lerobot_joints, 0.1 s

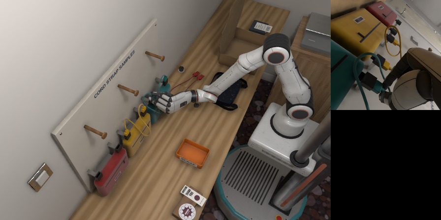R joints -20 27 125 -4 -79 -56, 690 314 243, 99 13 3, -13 99 1, 0, tips 18 56 175, 23 80 179, 9 62 96, -14 57 86, -30 57 77. Torso joints 542. Camera 115 1022 1368, 34 -48 -81, -82 -57 0
{"j1.pos": -20.4, "j2.pos": 27.4, "j3.pos": 125.3, "j4.pos": -4.1, "j5.pos": -78.9, "j6.pos": -56.4, "grip.pos": 0, "thumb_x.pos": 17.6, "thumb_y.pos": 56.0, "thumb_z.pos": 175.4, "index_x.pos": 22.5, "index_y.pos": 80.3, "index_z.pos": 179.3, "middle_x.pos": 8.9, "middle_y.pos": 61.6, "middle_z.pos": 96.2, "ring_x.pos": -13.5, "ring_y.pos": 57.2, "ring_z.pos": 85.7, "little_x.pos": -29.8, "little_y.pos": 56.8, "little_z.pos": 77.2, "t1.pos": 541.8}

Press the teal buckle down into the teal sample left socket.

{"j1.pos": -19.7, "j2.pos": 29.2, "j3.pos": 125.7, "j4.pos": -3.8, "j5.pos": -79.6, "j6.pos": -56.5, "grip.pos": 0, "thumb_x.pos": 25.3, "thumb_y.pos": 86.9, "thumb_z.pos": 161.9, "index_x.pos": 29.8, "index_y.pos": 40.6, "index_z.pos": 161.1, "middle_x.pos": 8.9, "middle_y.pos": 61.6, "middle_z.pos": 93.0, "ring_x.pos": -14.6, "ring_y.pos": 57.9, "ring_z.pos": 82.8, "little_x.pos": -29.7, "little_y.pos": 57.5, "little_z.pos": 75.0, "t1.pos": 540.7}
